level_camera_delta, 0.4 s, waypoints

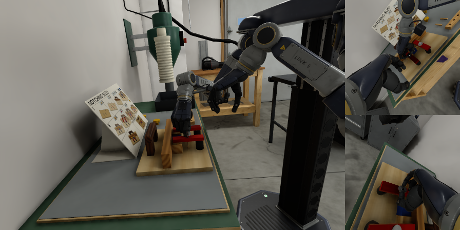R 26 324 654, -1 100 -3, -29 -3 -96, 9, tips 17 30 105, 18 65 109, 6 45 63, -10 43 56, -22 42 51. L 160 201 579, 0 100 0, 94 0 -34, 38, tips 15 -20 124, 24 -73 125, 7 -73 125, -10 -40 66, -21 -39 60. Base. Camera 417, -4 33 94, 99 11 0

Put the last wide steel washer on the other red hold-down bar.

R501508501500500500491t500503499i502488494m500500500r500500500l500500500 L500500500500500500501t500500500i500500500r500500500l501500499 B500500500
